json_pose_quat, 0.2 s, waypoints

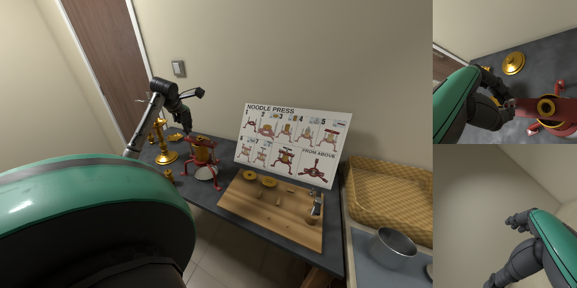R 385 -449 376, 71 70 11, 67 -71 21, 96, tips 15 -12 123, 21 106 124, 4 106 125, -13 107 122, -28 104 102. L 350 614 230, 0 -1 -100, -64 -77 1, 7, tips 15 -34 124, 24 -54 125, 6 -58 125, -10 -43 56, -22 -42 51. Base. Head 52 29. Camera 103 71 519, 49 69 -54, 78 -62 -8
{"right": {"position": [0.385, -0.449, 0.376], "rotation": [0.208, -0.586, -0.316, -0.717], "gripper": 0.096, "thumb": [0.015, -0.012, 0.123], "index": [0.021, 0.106, 0.124], "middle": [0.004, 0.106, 0.125], "ring": [-0.013, 0.107, 0.122], "little": [-0.028, 0.104, 0.102]}, "left": {"position": [0.350, 0.614, 0.230], "rotation": [0.003, 0.940, -0.341, 0.000], "gripper": 0.007, "thumb": [0.015, -0.034, 0.124], "index": [0.024, -0.054, 0.125], "middle": [0.006, -0.058, 0.125], "ring": [-0.010, -0.043, 0.056], "little": [-0.022, -0.042, 0.051]}, "base": [0.000, 0.000, 0.000], "head": [0.901, 0.502]}

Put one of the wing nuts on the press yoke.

{"left": {"position": [0.351, 0.613, 0.229], "rotation": [-0.001, 0.940, -0.341, 0.001], "gripper": 0.000, "thumb": [0.015, -0.042, 0.122], "index": [0.023, -0.051, 0.123], "middle": [0.006, -0.052, 0.123], "little": [-0.021, -0.041, 0.051]}}
